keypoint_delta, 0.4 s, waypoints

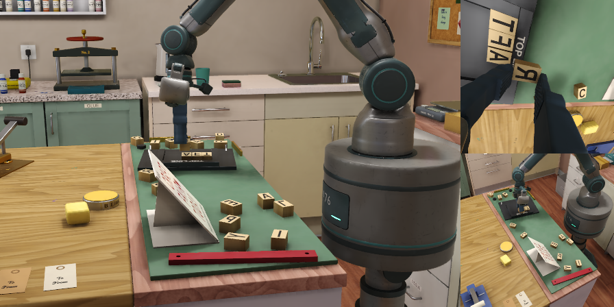R -127 329 1454, 1 98 -20, 5 -20 -98, 38. Base. Camera 429, 0 24 97, 100 0 0

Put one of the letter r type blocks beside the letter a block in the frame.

R473518547498499497498503508 B500500500
